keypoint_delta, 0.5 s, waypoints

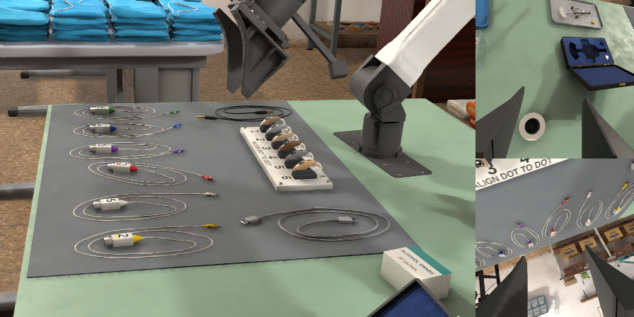R 19 262 923, -63 71 -32, 26 -20 -95, 75. L 248 273 304, -75 65 12, 7 -10 99, 75. Camera 379, 2 37 93, 100 -5 0

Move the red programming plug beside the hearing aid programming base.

R444466466598554529526542527
